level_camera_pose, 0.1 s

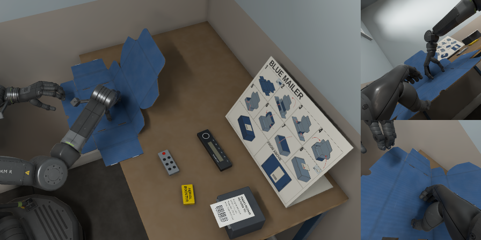R -276 1063 893, 3 100 1, -14 0 99, 60, tips 15 11 125, 21 85 125, 4 87 125, -12 89 122, -28 90 109. L -475 1029 907, 74 67 10, -66 74 -9, 61, tips 15 -8 124, 21 -83 125, 4 -84 125, -13 -84 121, -27 -85 109. Base. Camera 1941, 0 78 62, 100 0 0
R431766473503600501486500599060t500500500i500500500m500500500r500500500l500500500 L381757477574567510434574491061t500500500i500500500m500500500r500500500l500500500 B500500500

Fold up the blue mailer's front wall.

R431770472503600501486500599069t500495500i500504500m499501500l501499501 L384763477576565510436576491058t500499500i500501500m500502500l500501500
